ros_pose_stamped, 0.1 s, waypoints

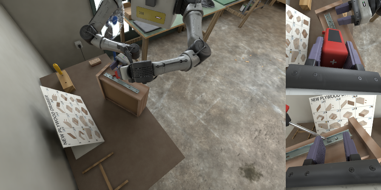R 515 -53 1094, 92 -33 -20, -34 -94 -4, 40. L 604 67 1220, -34 -68 -65, -80 57 -19, 42. Base. Camera 976 298 1700, -50 -17 -85, -39 92 5
right_pose: {position: {x: 0.5147, y: -0.0527, z: 1.0937}, orientation: {x: 0.760, y: -0.147, z: 0.626, w: 0.096}}
right_gripper: {position: 0.0397}
left_pose: {position: {x: 0.6035, y: 0.0669, z: 1.2205}, orientation: {x: 0.380, y: -0.826, z: 0.262, w: 0.324}}
left_gripper: {position: 0.0419}
base: {forward: 0.0000, left: 0.0000, turn_left: 0.000}

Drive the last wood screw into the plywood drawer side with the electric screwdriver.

right_pose: {position: {x: 0.5160, y: -0.0528, z: 1.0944}, orientation: {x: 0.759, y: -0.152, z: 0.626, w: 0.095}}
left_pose: {position: {x: 0.5916, y: 0.0413, z: 1.2427}, orientation: {x: 0.396, y: -0.853, z: 0.211, w: 0.268}}
left_gripper: {position: 0.0321}
